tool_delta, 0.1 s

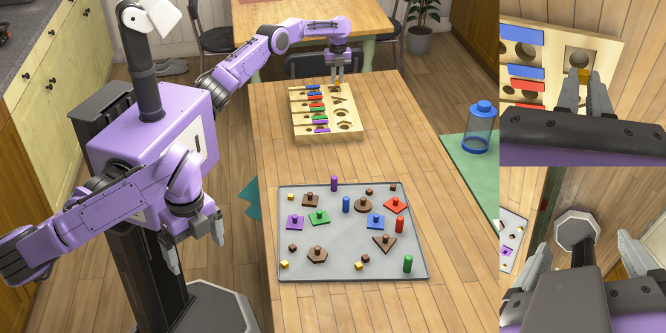R -163 742 679, 0 100 0, -77 0 -63, 94. L 258 992 1755, 0 100 0, 100 0 0, 16. Base. Camera 1082, -5 62 78, 100 8 0

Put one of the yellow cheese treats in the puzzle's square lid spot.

R501501500 L504500509500500500497 B500500500
